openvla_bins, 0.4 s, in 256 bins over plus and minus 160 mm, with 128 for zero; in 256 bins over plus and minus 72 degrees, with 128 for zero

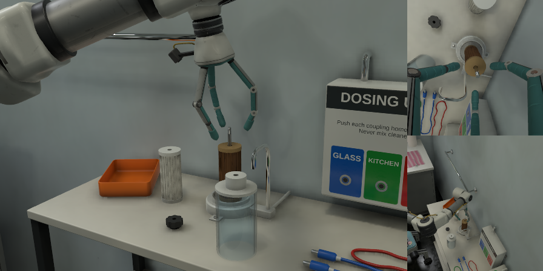R 52 -18 978, 20 91 35, 68 -39 62, 67, tips 0 -40 200, 34 20 199, -35 20 199. Base. Camera 456, -3 -96 -28

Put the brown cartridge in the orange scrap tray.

129 159 137 128 129 127 99 128 128 128 128 128 128 128 128 128 128 128 128
